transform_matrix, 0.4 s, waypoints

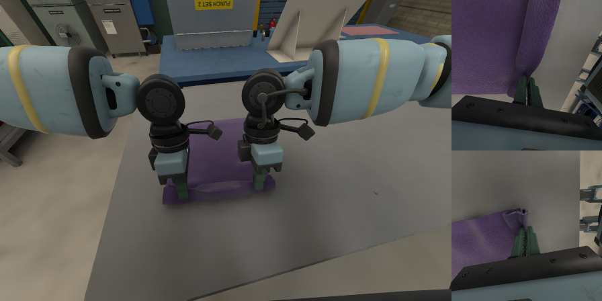R 426 -91 40, -30 -3 -95, -95 -10 30, 5. L 413 83 40, -30 -2 -95, -95 -9 30, 5. Base. Head -3 48. Camera 230 -4 378, 67 -3 -74, -5 -100 0
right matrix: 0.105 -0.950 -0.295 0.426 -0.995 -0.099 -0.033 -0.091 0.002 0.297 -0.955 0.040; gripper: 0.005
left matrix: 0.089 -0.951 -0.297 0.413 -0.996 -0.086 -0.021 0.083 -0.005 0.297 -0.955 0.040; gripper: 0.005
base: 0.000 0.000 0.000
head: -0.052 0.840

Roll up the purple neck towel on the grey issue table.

right matrix: 0.096 -0.890 -0.445 0.438 -0.995 -0.085 -0.046 -0.089 0.003 0.447 -0.894 0.040; gripper: 0.001
left matrix: 0.088 -0.895 -0.438 0.425 -0.996 -0.080 -0.037 0.084 -0.002 0.440 -0.898 0.041; gripper: 0.001
